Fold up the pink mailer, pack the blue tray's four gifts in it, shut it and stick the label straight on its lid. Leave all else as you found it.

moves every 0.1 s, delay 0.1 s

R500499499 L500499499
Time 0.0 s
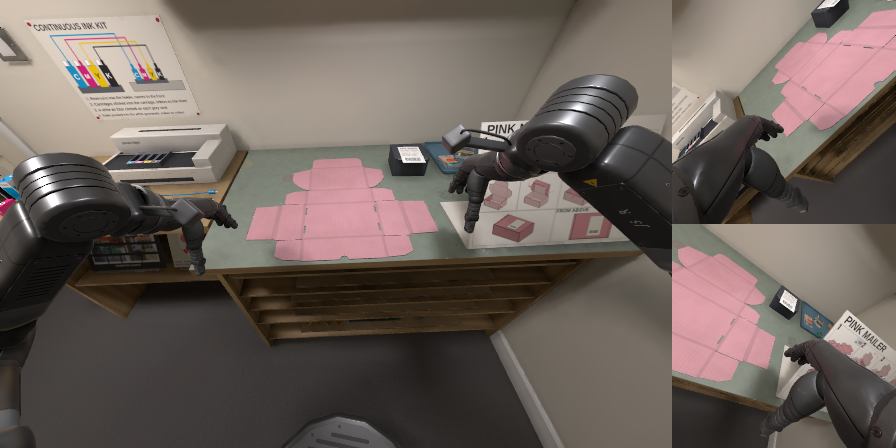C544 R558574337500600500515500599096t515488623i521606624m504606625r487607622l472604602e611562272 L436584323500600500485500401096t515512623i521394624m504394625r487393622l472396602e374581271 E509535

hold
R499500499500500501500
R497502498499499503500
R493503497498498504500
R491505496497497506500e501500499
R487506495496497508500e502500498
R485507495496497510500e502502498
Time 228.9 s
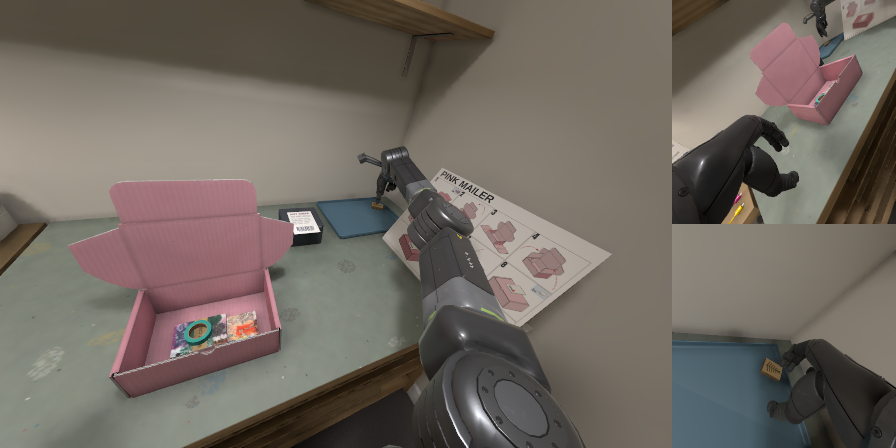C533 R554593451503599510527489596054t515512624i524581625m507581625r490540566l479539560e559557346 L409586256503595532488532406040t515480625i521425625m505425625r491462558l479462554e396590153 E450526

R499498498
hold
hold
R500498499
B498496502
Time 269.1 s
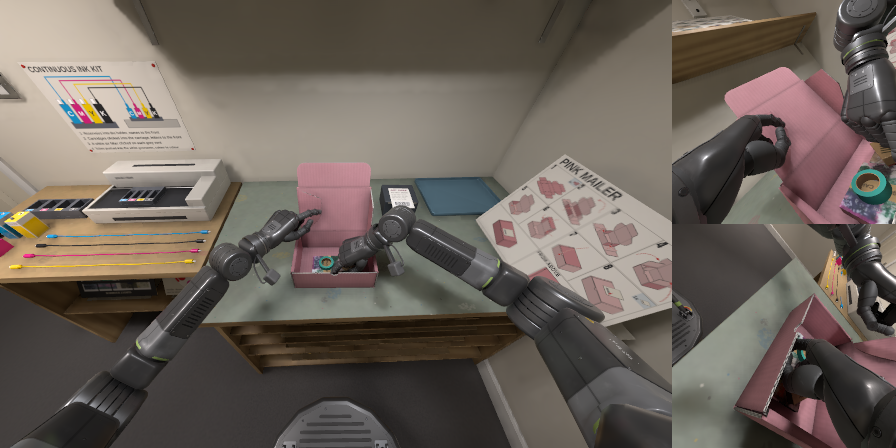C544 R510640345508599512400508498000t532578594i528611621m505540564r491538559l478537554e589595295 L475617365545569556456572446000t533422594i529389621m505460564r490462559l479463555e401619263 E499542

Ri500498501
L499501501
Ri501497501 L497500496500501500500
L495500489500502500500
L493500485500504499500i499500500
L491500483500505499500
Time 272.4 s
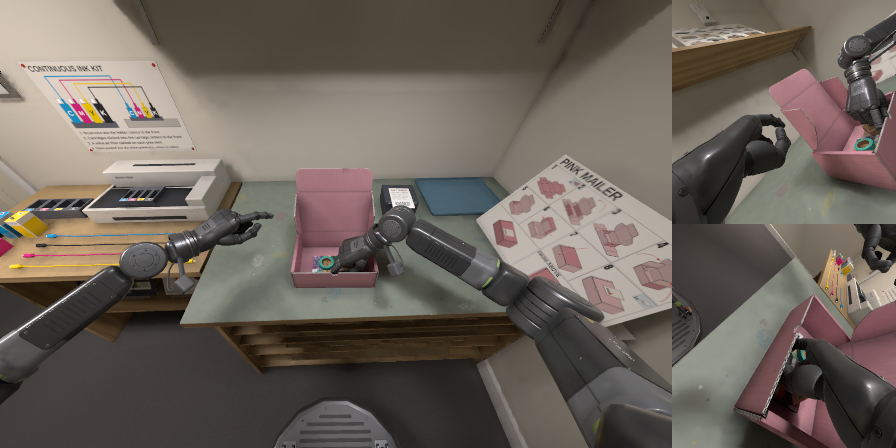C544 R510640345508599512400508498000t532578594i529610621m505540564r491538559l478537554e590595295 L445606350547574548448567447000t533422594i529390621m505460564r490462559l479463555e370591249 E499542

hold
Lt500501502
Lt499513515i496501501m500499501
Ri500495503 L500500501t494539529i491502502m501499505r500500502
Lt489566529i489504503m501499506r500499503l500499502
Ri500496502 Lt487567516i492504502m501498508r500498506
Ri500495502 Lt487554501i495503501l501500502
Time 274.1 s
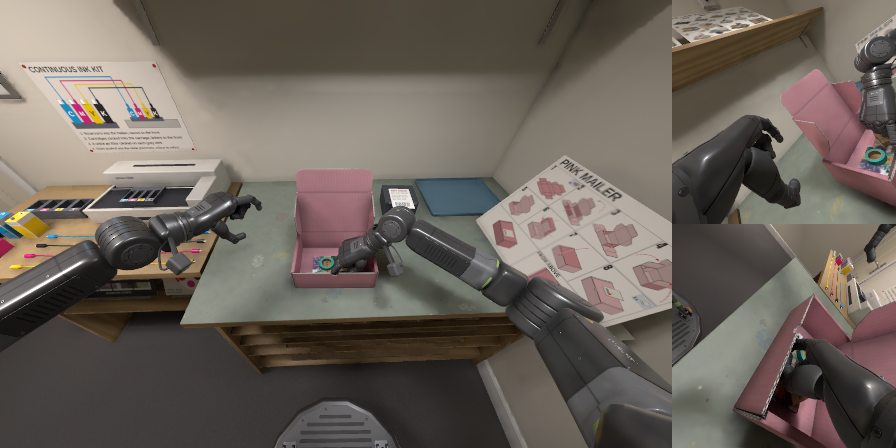C544 R510640345508599512400508498000t532578594i529609622m505540564r491538559l478537554e590596295 L445592350538580546453559435038t515490616i515416618m506457574r490460566l479461559e365577253 E499542

L505458504492488503500i501508492
Ri501497501 L512464508492488503500t500497498i500504498
L519470513492488503500t500497499i500501499
L527478519491488504500t500496499i500503499r500500499
L532485524491488504500t500498500i500501500r499500500
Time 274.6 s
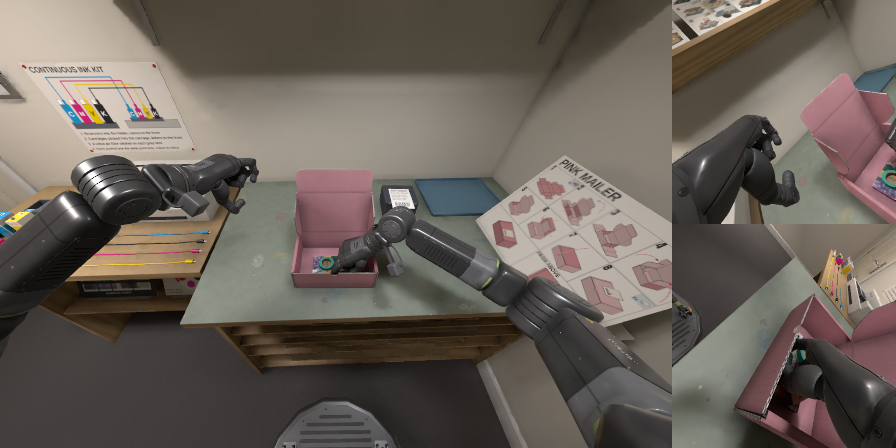C544 R510640345508599512400508499000t532578594i529610621m505540564r491538559l478537554e590595295 L451573353524588541466547418025t516481606i516425608m506457574r490460566l479461559e372579270 E499542

L535489526492488504500t500498499i500503499m500500499r500500499
L536490525492489504500t500501500i500499500m500499500r500500501
Ri500496502 L536490525492489503500t500501500
L536490525493489503500m500500501
L536490526493489504500
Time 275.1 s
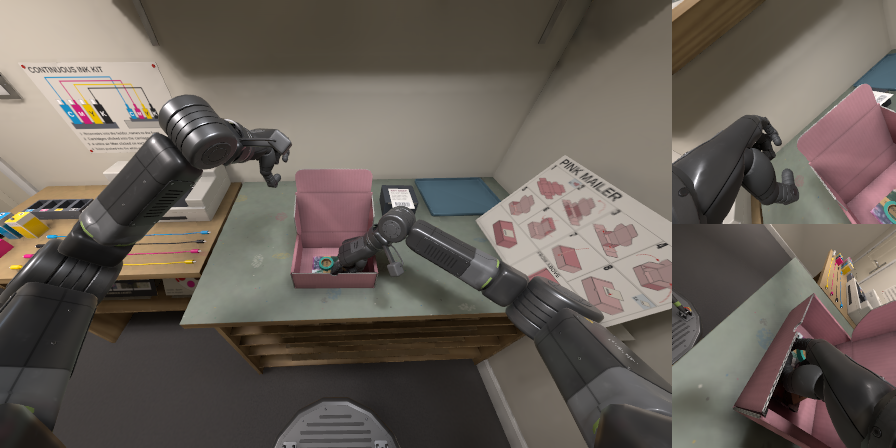C544 R510640345508599512400508499000t532578594i529610621m505540564r491538559l478537554e589595294 L468568366511595530482531407024t516480606i516426607m506456574r490460567l479461559e396574298 E499542

L535490525492489504500r500500499
Ri499495502 L535490526492488503500
L531495526494489503500e547475517
L520509526496493502500
L509519524498497501500
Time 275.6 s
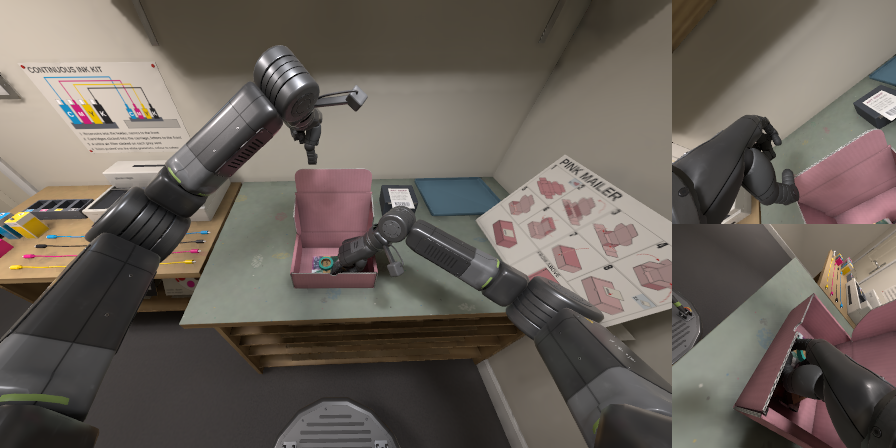C544 R509640345508599512400508498000t532578594i529611621m505540564r491538559l478537554e589595294 L485564378500598518499518402024t516480606i516426607m506456575r490460566l479461559e423561312 E499542

L501515515
Ri499494502
Ri499494502
hold
Ri499494502
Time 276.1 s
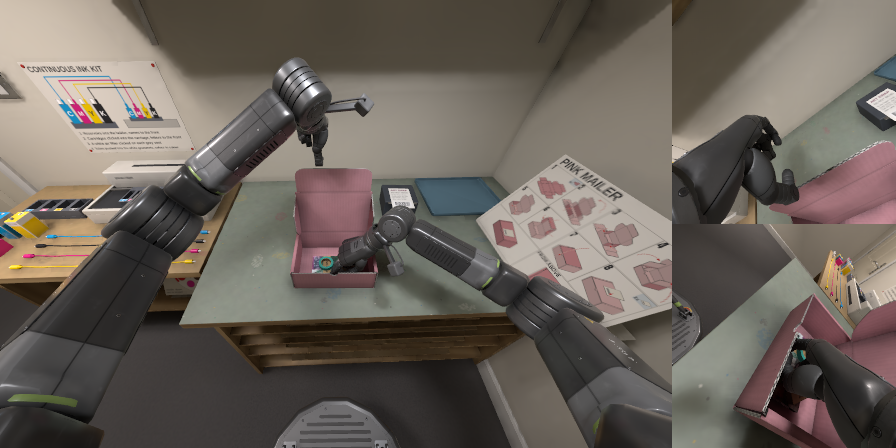C544 R510640345508599512400508498000t532578594i529610621m505540564r491538559l478537554e589595294 L487569383499599517501517401024t516480606i516426607m506456575r490460566l479461559e428561313 E499542

hold
L498500500
L497499500
L497499500
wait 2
L498506500
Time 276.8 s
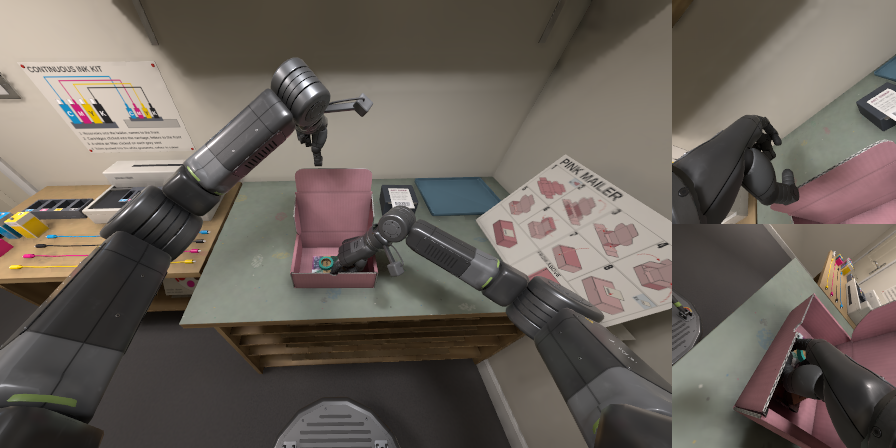C544 R509640344508599512400508498000t532578594i529610621m505540564r491538559l478537554e589595294 L487569383499599517500517401024t516480606i516426607m506456575r490460566l479461559e427561313 E499542

L498511500
Ri499493502 L498512498501499500500
L499508495502499500500
L499505492503500500500
Ri499493503 L499506489504501500500
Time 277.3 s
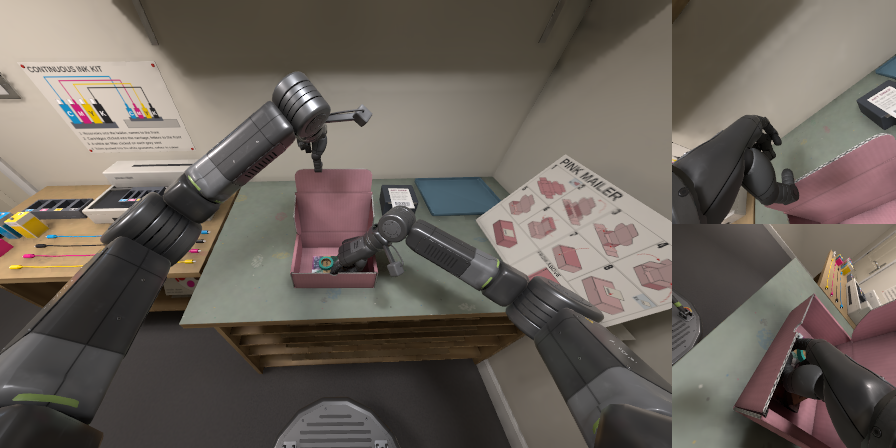C544 R509640345508599512400508498000t532578594i529610621m505540564r491538559l478537554e589595294 L487572382499598519501519402024t516480606i516426607m506456575r490460566l479461559e426564312 E499542

L498508489505500500500
L498511489506500500500t501501501
L499512488506500501500
Ri500493502 L499514486506500501500t501503502
Ri501493502 L499515486507500501500t501505503
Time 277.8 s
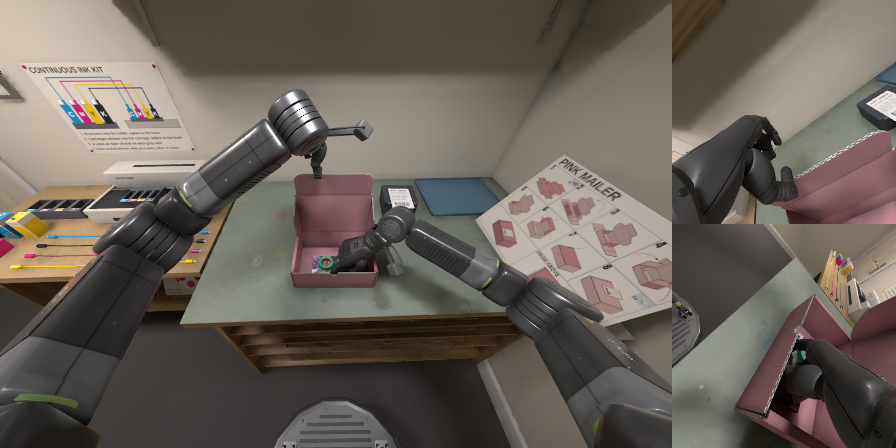C544 R510640345508599512400508498000t532578594i528610621m505540564r491538559l478537554e589596295 L487572376500596529501529404021t516477605i516426607m506456575r490460566l479461559e422568312 E499542

L499517486507500501500t501506503
L498521487508500501500t501507503e487515493
L498525488508499501500t501508504e486517492
L498528490509499500500t501508503e487520491
Ri502493503 L499524491510500500500t501506502
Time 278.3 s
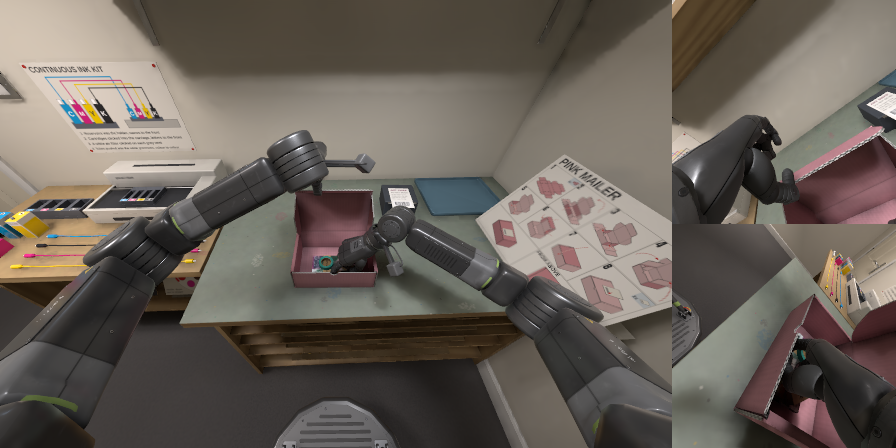C544 R509640345508599512400508499000t532578594i528610621m505540564r491538559l478537554e589595295 L487577368499591541501541409025t516481607i516426607m506456575r490460566l479461559e416573309 E499542

L499523492511500500500t501503501
L499522494511500500500t501501501
Ri500494502 L499522497510500500500t501499500
L499521500509500501500t501498500
Ri500495502 L500519503508500501500t501498499
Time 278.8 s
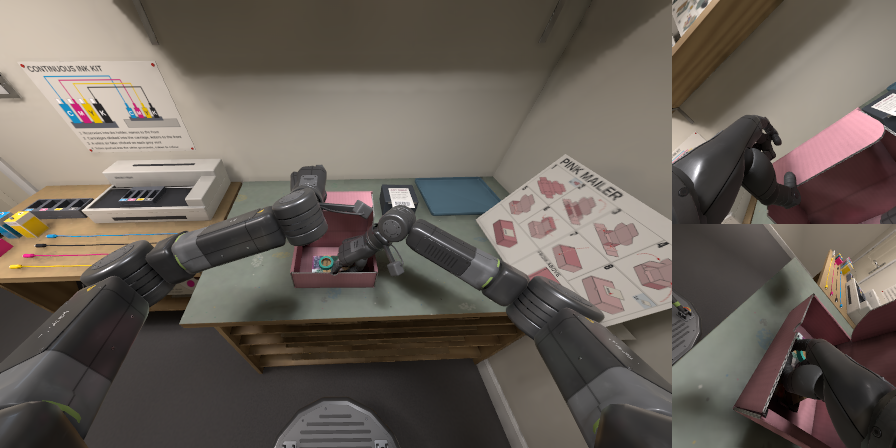C544 R510640345508599512400508499000t532578594i529610622m505540564r491538559l478537554e589595295 L486587365499582557501557418028t517484608i516426607m506456575r490460566l479461559e412582304 E499542

Ri500494502 L500516504507500500500t501498499
L499511504505500500500t501498499
Ri500495501
Lt501499500
Ri500494502 L499500501499500500500
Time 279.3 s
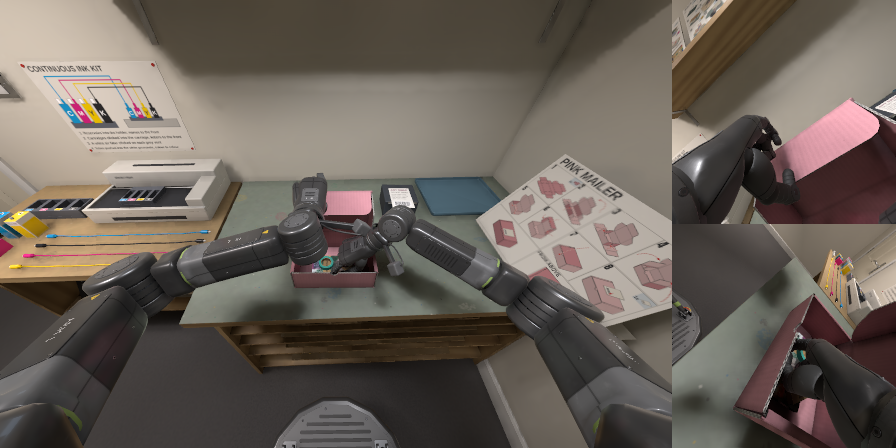C544 R510640345508599512400508499000t532578594i529610621m505540564r491538559l478537554e589595295 L487592366499577563500563423024t517480606i516426607m506456575r490460566l479461559e411587301 E499542

L499493500496500500500
L499485499493500500500e503486507
Ri500493502 L499481500491500499500t500500501e505482509
R501510498 L499479502490500500500
R500498498 L500480505489500500500
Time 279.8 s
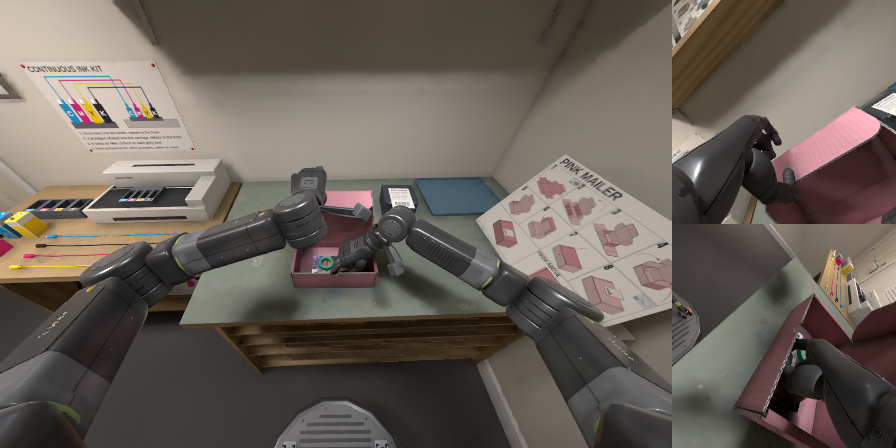C544 R510640345508599512400508499000t532578594i529610621m505540564r491538559l478537554e589595294 L486586365499584555501555416024t518480606i516426607m506456575r490460566l479461559e411583303 E499542

R499482499 L500480508490500500500t499500500
R499462499 L499481510491500500500
R500447496i500503500e503474513 L500482510491500500500
R505447487i500505499 L500484506489500500500
R509454480500502500500i500505498 L500486503486499500500
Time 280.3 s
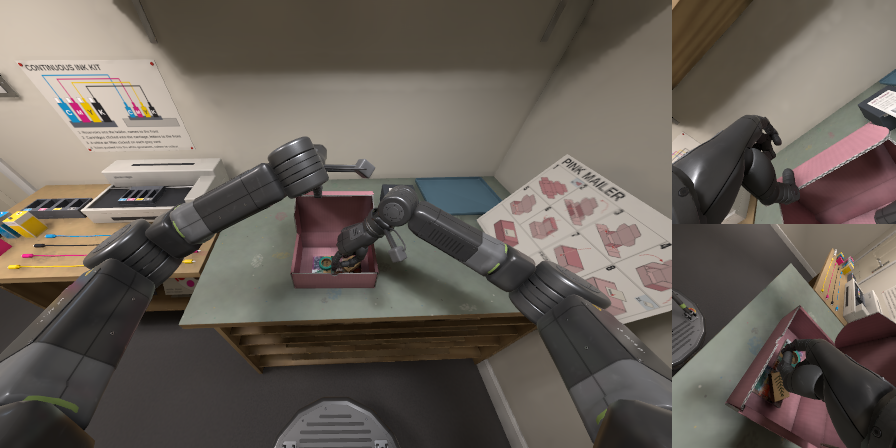C544 R510624343513598512401513499000t532578594i529606623m505540564r491538559l478537554e590589297 L487577368499592538500538408024t517480607i516426607m506456575r490460566l479461559e416574307 E499542

R510471483498508502500 L500488502485499500500
R510488491496513505500 L501491504485500500500
R510496496496517506500 L502495507485500499500
R511498497495518506500 L503499508485500499500e514485505
R511497497495518507500 L503502509485500500500e513481505
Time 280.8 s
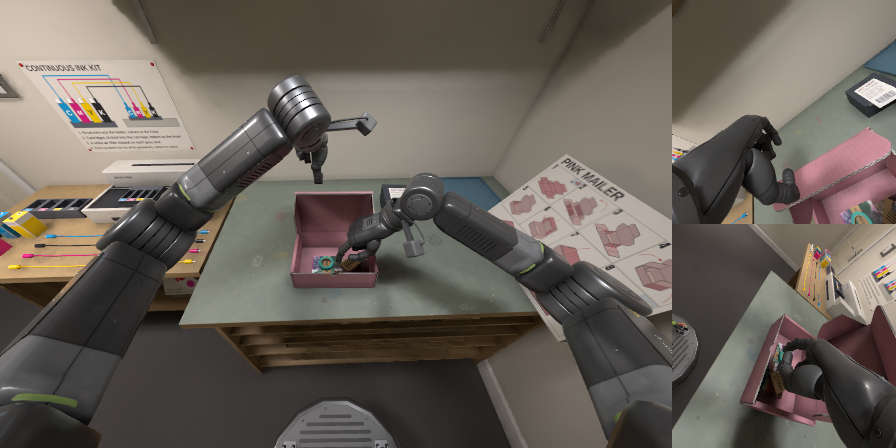C544 R515614337508600506402507518000t532578594i529610621m505540564r491538559l478537554e598585294 L487573370500599512501512401024t517480607i516426607m506456575r490460566l479461559e423566311 E499542

R511498497496518507500 L503503510486500500500e512480504
R511498497496518507500 L502502506491500500500e510487503
R512498497496517506500 Le504495501
R511498497496518506500
R511498497496518507500
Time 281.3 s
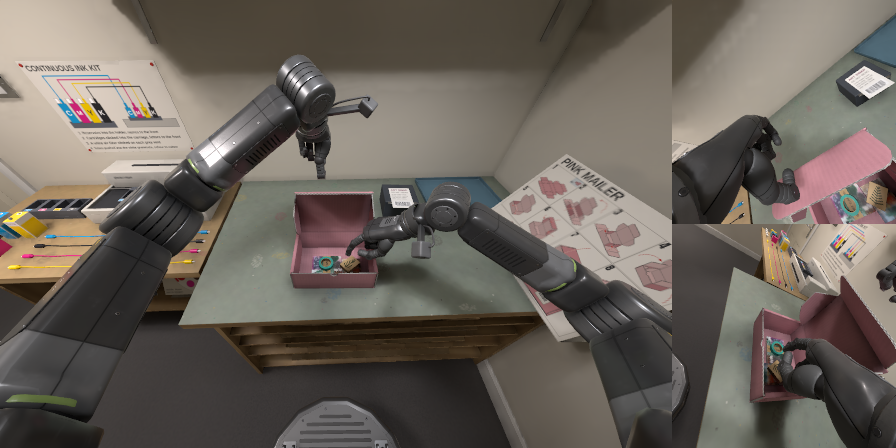C544 R521613335496600497412498548000t532578594i529610621m505540564r491538559l478537554e606587286 L488574373499600495501495400024t517480607i516426607m506456575r490460566l479461559e428559312 E499542

R511498497495518507500
R512499497495518507500
R511498498496517506500
R510499498496517506500
R509499500496518506500
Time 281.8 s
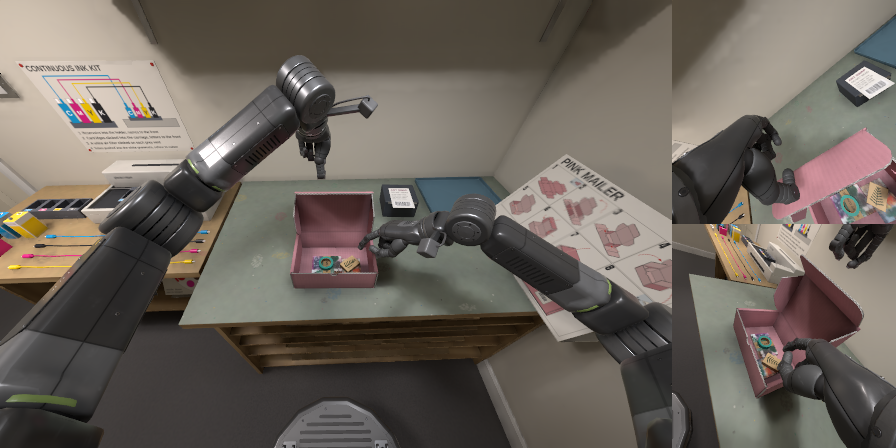C544 R527612335482598492433493574000t532578594i529610621m505540564r491538559l478537554e613587278 L488574373499600495501495400024t517480607i516426607m506456575r490460566l479461559e428559313 E499542

R509499501496518507500
R508500503496518507500
R507501504495518506500
R505501506495518506500
R505501507496517506500
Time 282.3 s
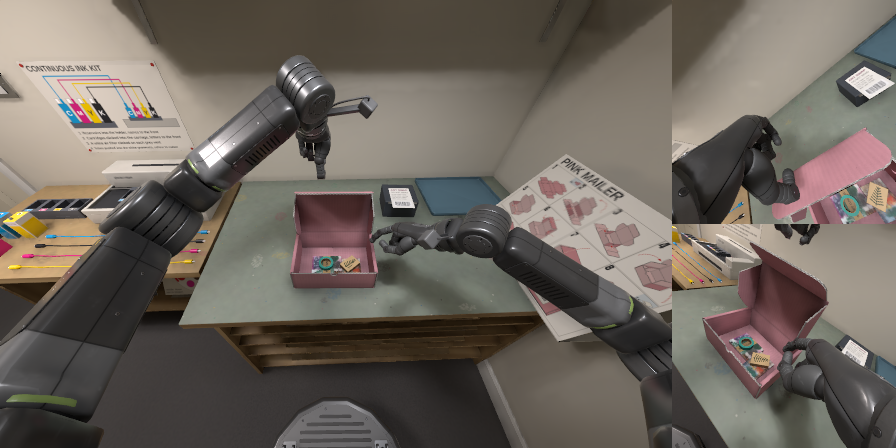C544 R531613336468594493461494592000t532578594i529610621m505540564r491538559l478537554e616588271 L488574373499600495501495400024t517480607i516426607m506456575r490460566l479461559e428559313 E499542

R504501508496517507500
R504501508496518507500
R504502509496518506500
R503502508496517506500
R501500505498511504500
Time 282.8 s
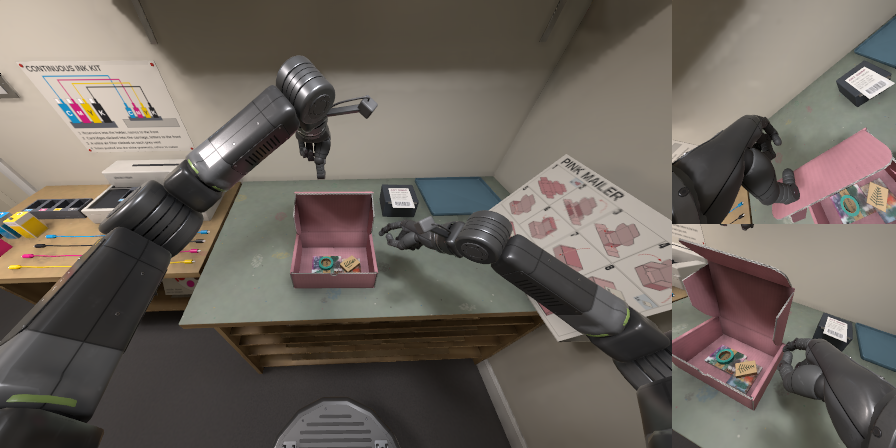C544 R533614341455589498492499600000t532578594i529610621m505540564r491538559l478537554e616592269 L488574373499600495501495400024t517480607i516426607m506456575r490460566l479461559e428559313 E499542

R500500501499504501500
hold
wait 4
R498498498 L499498498
R498498497
L499498498
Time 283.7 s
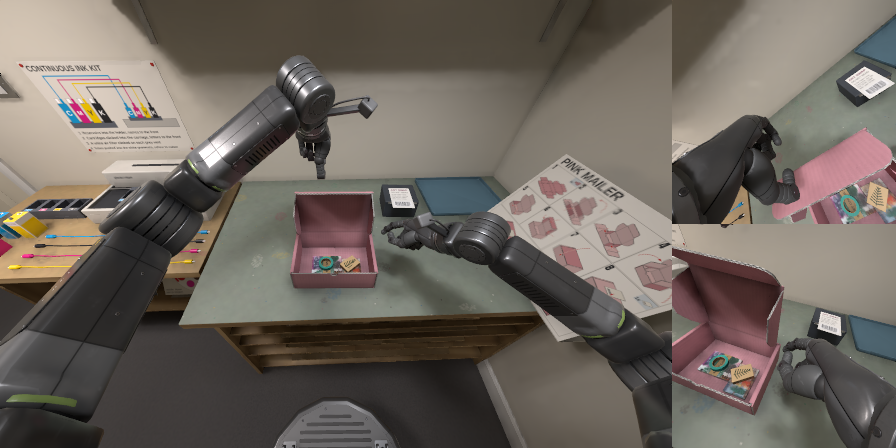C544 R533614342453588499499500600000t532578594i529610621m505540564r491538559l478537554e615593269 L488574373499600495501495400024t517480607i516426607m506456575r490460566l479461559e428559313 E499542

hold
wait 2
Lt500501502i500498504m500500502r500500501
Lt501508511i500490513m499499516r500502509l501501503
Lt500518517i501478517m498481539r498493535l501501520
Lt498527514i503476512m498448546r496463553l498482543
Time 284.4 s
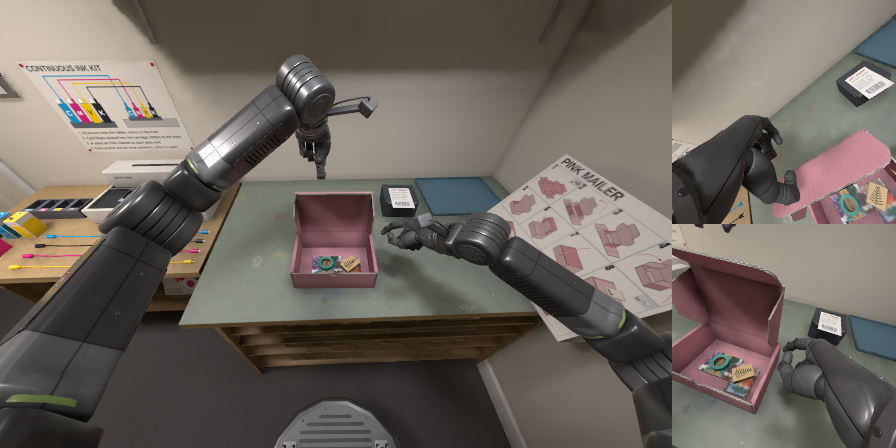C544 R533614342453588499499500600000t532578594i529610621m505540564r491538559l478537554e615593269 L488574373499600495501495400032t518485614i516418617m506457585r490462572l479462562e428559313 E499542

Lt499523506i505481504m499445533r496437543l493446542
Lt499514499m500459511r498448521l491437522
Lt499506498i502497499m500480500r502471503l495457501
Lr501486498l500483495
R499498499 Lt499501500l501492496
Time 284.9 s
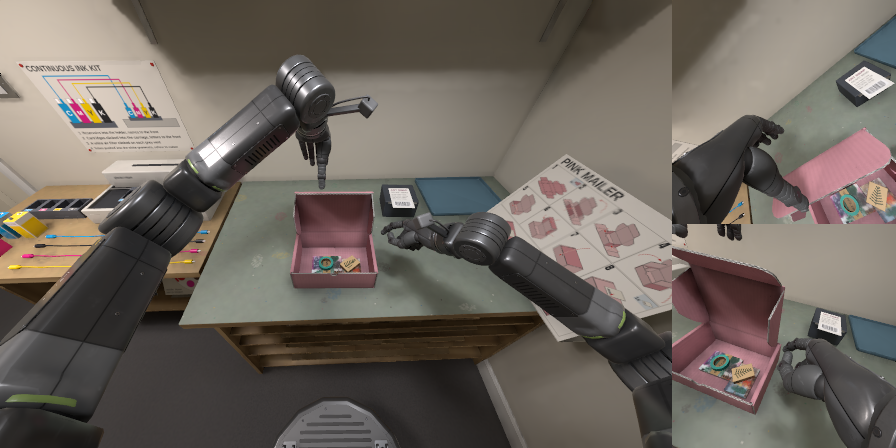C544 R533614342453588499499500600000t532578594i529610621m505540564r491538559l478537554e615593269 L488574373499600495501495400096t516512623i521397625m504396626r487400623l471402605e428559313 E499542

hold
hold
Rt500497504i499500501m500500502
Rt499480520i498499502m500497515r500500501l500500501
Rt493453530i496497502m500516546r500500502
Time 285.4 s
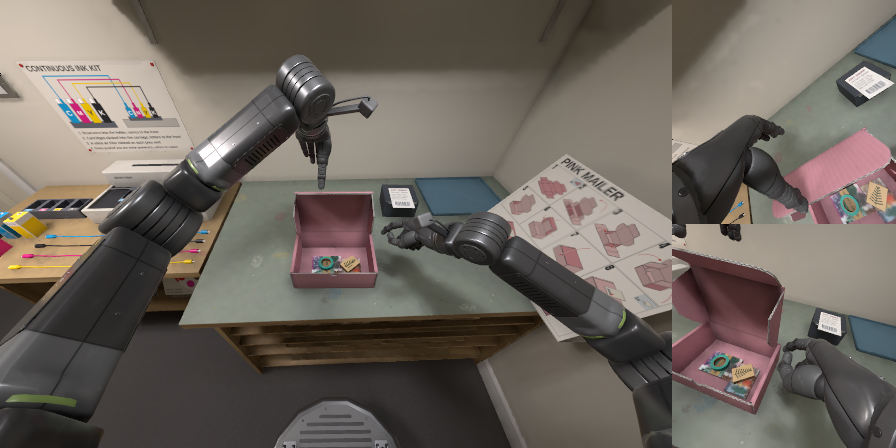C544 R533614342453588499499500600000t532576597i529610621m505540565r491538559l478537554e615593269 L488574373499600495501495400096t515512623i521398625m504394625r487393621l472395602e428559313 E499542

Rt488429526i496496502m500544557r500501505l501500502
Rt487437512m501565542l501501504
Rt488454499m501552516r500502504
Rt493476496m501529502r500501502
hold
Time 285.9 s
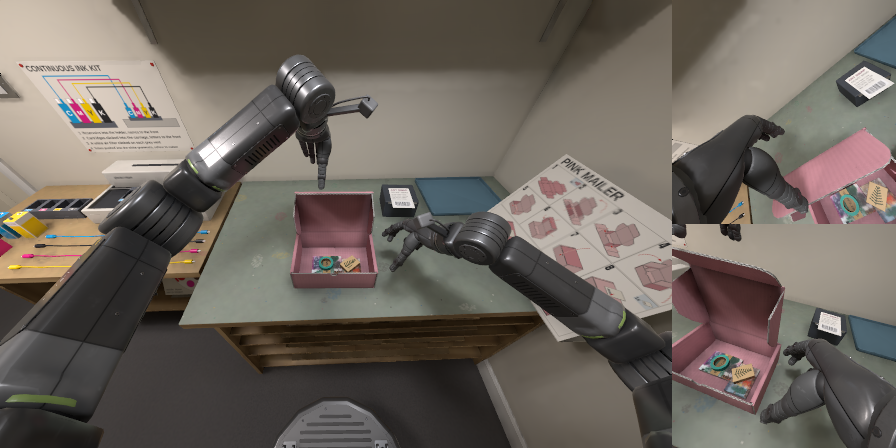C544 R533614342453588499499500600093t517495625i524606624m506601626r491539564l479538558e615593269 L488574373499600495501495400096t515512623i521398625m504394625r487393621l472395602e428559313 E499542

Rm500503500r499501501l500501501
Rt500502500i499497501m500499499 Lt500499500i500499499m500501500r500502500l500501501
R496500501t500508501i499488501m500493499r500501501 L499499499499500500500t500494501i500504500m500507500r500507500l500505503
R491502503t500513501i500483501m500489500 L499500499498500499500t500488501i500509500m500512500r500512500l500509505e499495500
R488504505t500514500i500486500m500487500 L499500498497500499500t500484501m500512500r500512500e498492500
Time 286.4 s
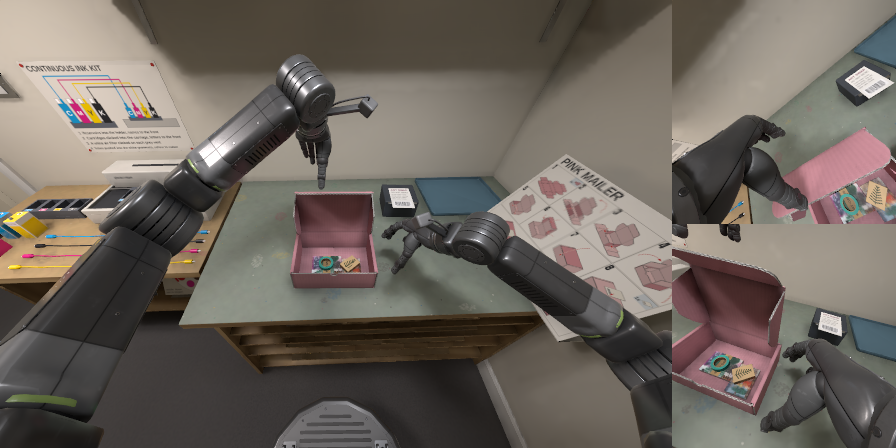C544 R532614342453588499499500600091t515494624i523598625m506602625r490540566l478539560e615593270 L488574373499600494501494400093t515509624i521403627m504398625r487398621l472398604e428559313 E499542

R488504506t500511500i500495500m500487500 L498500498497500500500t500486500m500512500r500512500l500509504e498492500
R489504505t500505500i500497500m500495500 L499501499497500500500t500487500i500506499m500512500r500512500l500510503e500495500
R490504504m500496500 L499501499497500500500t500493500i500510499m500512500r500512500l500510502
R492504503t500501500m500498500 L499500498497500500500t500493500i500510500m500505500r500505500
R494504501 L499500498497500499500i500504500m500505500r500505500l500504500e500496500
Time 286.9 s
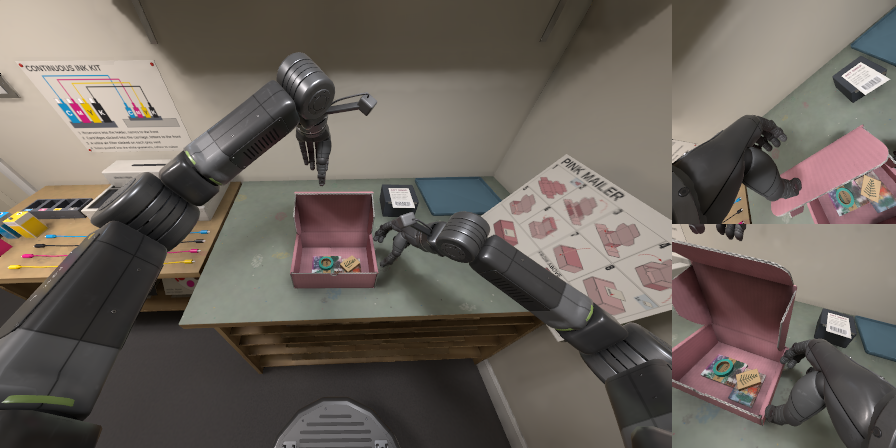C544 R527617345453588499499500600067t515506624i524587625m506588625r490540566l479539560e610596273 L489575372500599489501489401058t515489624i521416625m504417625r487418621l472415609e428556313 E499542

R496504501 L499500498497500499500t500501500m500501500l500504500e499493500
R496504501 L499501498497500500500t500491499i500506499m500504499e500493500
R497504500 L499502498497500500500t500498500i500503500m500502500e501496500
R497505500 L499503498497500500500t500490500i500505500m500503500
R497506500 L499504497497500500500t500503500i500499500m500500501
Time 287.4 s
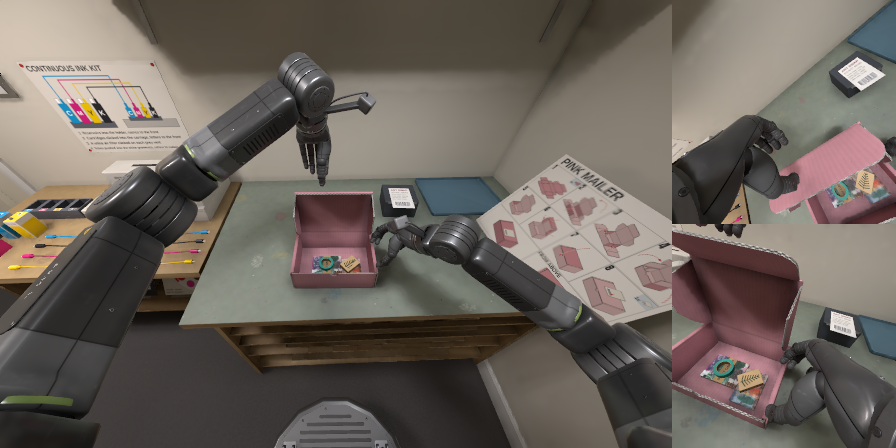C544 R525620346453588499499500600065t515507624i524587625m506587625r490540566l479539560e608598274 L489576372500599483501483401046t515483624i521422625m504421625r487421622l472419609e428554313 E499542

R498508499 L499505496497500500500t500503500
R499509499 L499505496497500500500
R499510499 L499505496497500500500
R499510498 L499511493497500499500
Rt497501501 L499520488497500499500
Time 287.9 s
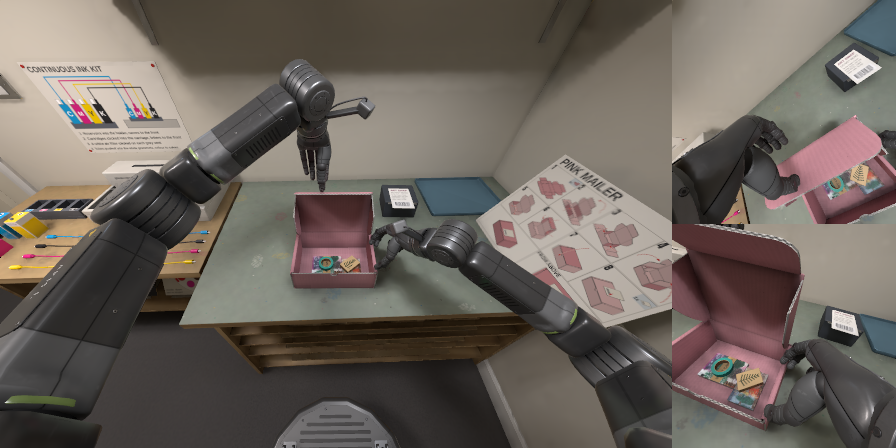C544 R525622347452588500499500600065t518506624i524587625m506587625r490540566l479539560e607600274 L489580370500597478501478403049t515485624i521421625m504421626r487421622l472419609e429555313 E499542

R497509498 L498526484497500500500
Rt494500500 L498525482
L499525480502500500500
Rt493501500 L499526479505500500500
Rt492501500 L499521481508500500500
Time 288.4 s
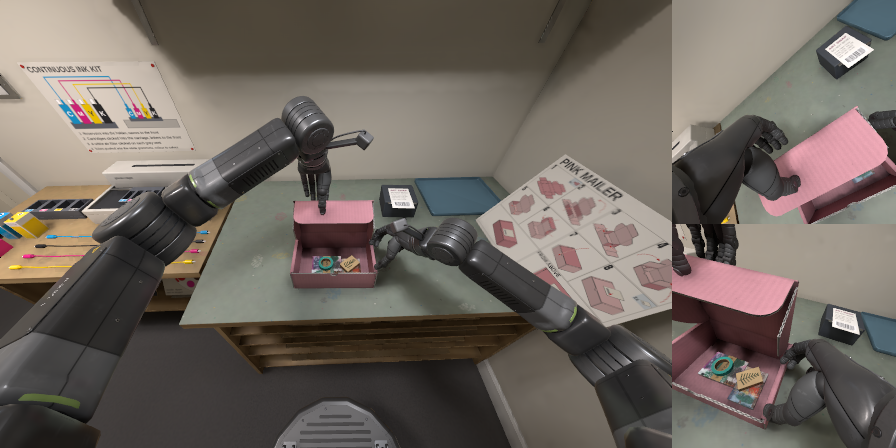C544 R525622347452588498499501600065t518506624i524587625m506587625r490540566l479539560e607599274 L489592361501597477501477403050t515486624i521421625m504421626r487421622l472419609e424564312 E499542

L499514484511500500500t499498501
Rt492500500 L499509486513500500500
Rt491500500 L499509486513500500500e485507494
L498511485515500500500
Rt491500500i500500501 L498514484517500501500t500497500
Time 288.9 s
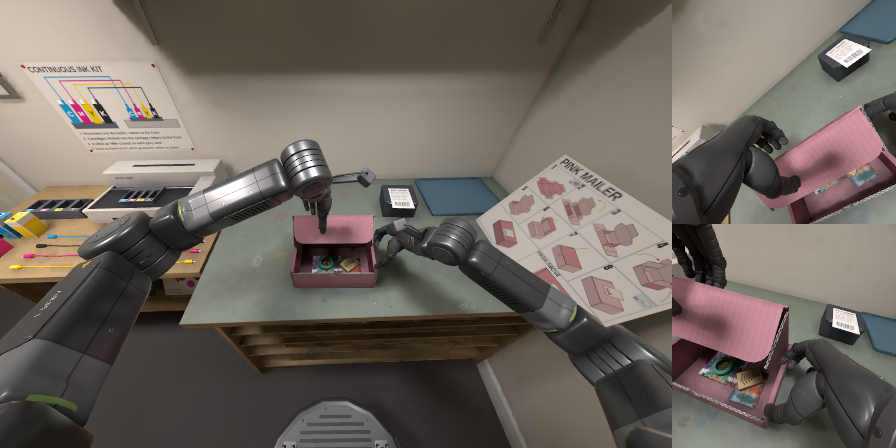C544 R525622347452588498499501600065t517507624i524587625m506587625r490540566l479539560e607599275 L489598354500600497501497400050t515486625i521421625m504421626r487421622l472419609e416571309 E499542

Rt490500500 L499516485519500501500
L499517485519500500500
Rt490500499 L499518486519500500500
Rt494501499i501501499m500499500 L499519487519500500500t500497499
Rt497506500i500499500m500496500r500500499l500500499 L499519489519500500500t501496499
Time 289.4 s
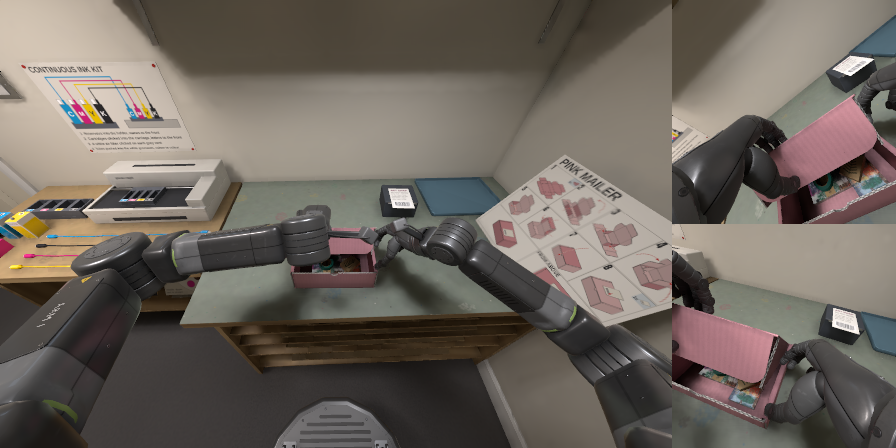C544 R525622347452588498499501600064t517508625i523586626m506587625r490540566l479539560e607599275 L489606347500595530501530405050t514486625i521421625m504421626r487421622l472419609e411578305 E499542

Rt498511500i500496500m500494500r500500497l501500497 L499519491519500500500
Rt498508500m500497500 L499517492517500500500
Rt497499500i501500500m500502500r499500500l501500500 L500517492516500500500t501496500m500501499
Rt497496500i501503500m500505500r500500502l500500502 L500515492514500500500i500501500
Rr500500502 L500512491512500500500t502497500m500502499
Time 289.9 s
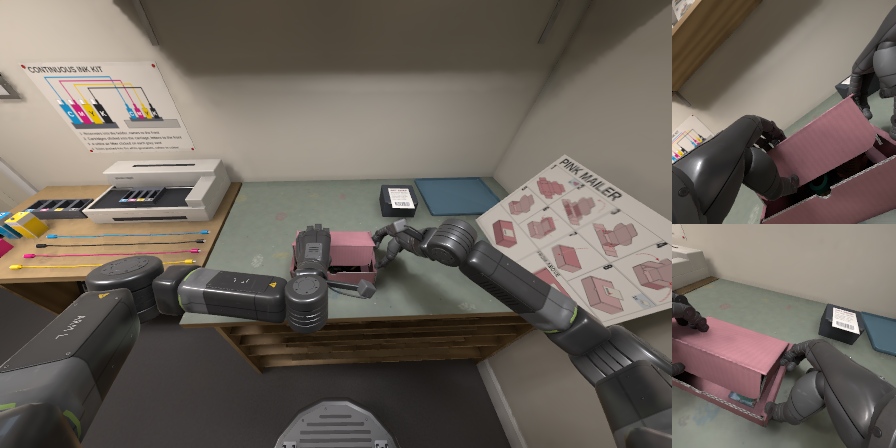C544 R525622347452588498499501600060t518509624i523584626m506584625r490540564l479539558e608599274 L489614343500582557501557418050t514485624i521420625m504420626r487421622l472419609e409588301 E499542

Rt496496500i501504499r500500502 L500507494507500500500i501502500m500503499
Rt495497500l500500501 L500503497i501503501
Rt494497500 Lt502497501m500504500
R499499500500500500500 L499500500i500504500
Rt493497500 Lt503497501m500504500
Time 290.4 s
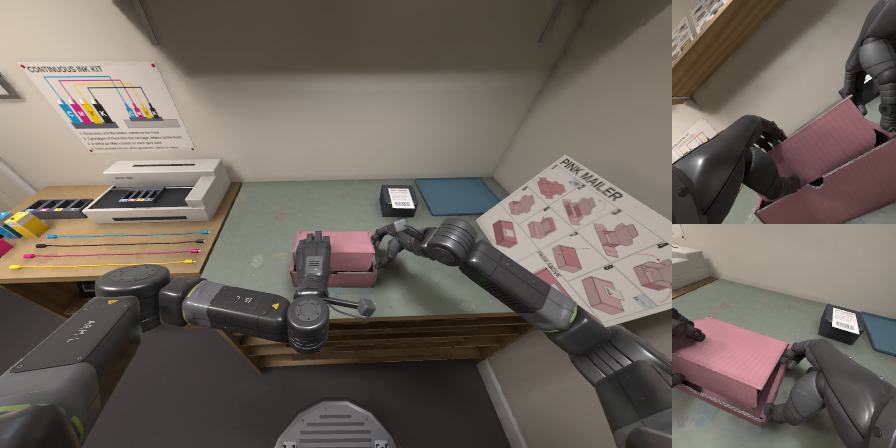C544 R525623347452588498499501600064t518508624i524587625m506587625r490540566l479539560e608599274 L489616340500577564501564423050t514485625i521420626m504420625r487421622l472419609e410591299 E499542

Lt503496500
Rt501501500
Rt502501500 Li500503499m500503499
R499500499t502502500i500500501 Lt502495499
R498504498501500499500t503502500
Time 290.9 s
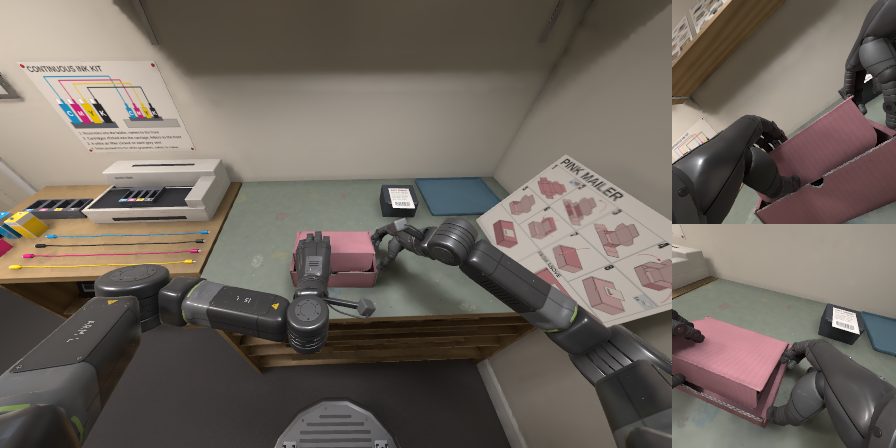C544 R525622347452588498499502600067t513506624i524588625m506587625r490540566l479539560e608599274 L489616340500577564501564423050t515486625i521421625m504421625r487421622l472419609e410591298 E499542

R497507497502500499500 L500500500
R496508497i500499500 L500500500501500500500i499503500
hold
hold
Ri500499500
Ri500498500 Lt502495499
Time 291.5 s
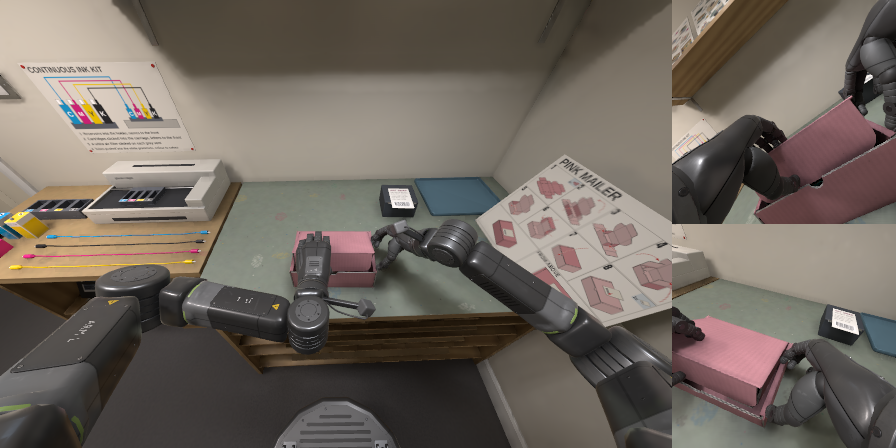C544 R525623347453588499498500600066t515506624i524588625m506587625r490540566l479539560e608600274 L489616341499577564500564423049t515485624i520422625m504421625r487421622l472419609e410591299 E499542

Rt501502501 L499500500496500499500
L498499499489501499500
L497499499483501500500i501503500
L498499498481501500500t501496500
L499500497481500500500e501491505
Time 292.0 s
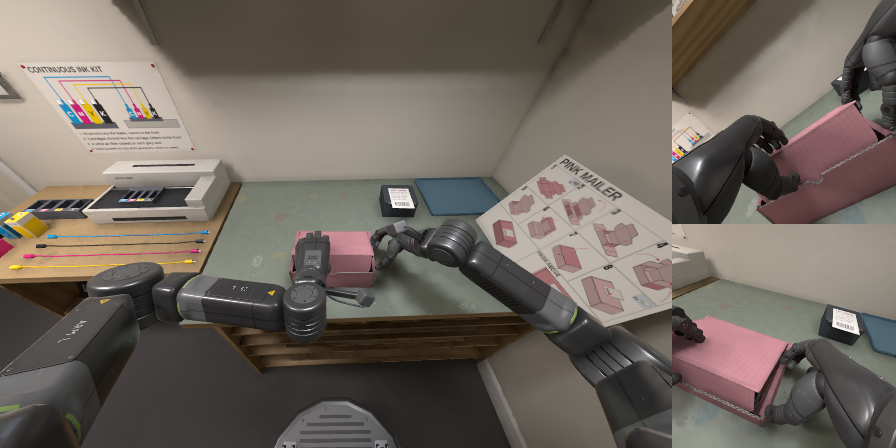C544 R525623347453588499498500600065t516506625i524587625m506587625r490540566l479539560e608600274 L488616340500586551500551414046t517482624i521422625m504422625r487421622l472419609e409590299 E499542

Ri499499500 L499501497481500500500t499502501
R500502498504502498500t500503500 L499502497481500500500t498504501
R508491497510504494500t499503500 L499503497480500500500i500501500m500503500
R516480497516505491500 L499503498481500500500t499502500
R523474496518505490500t499500500i500501500 L499503498482500500500i500499500
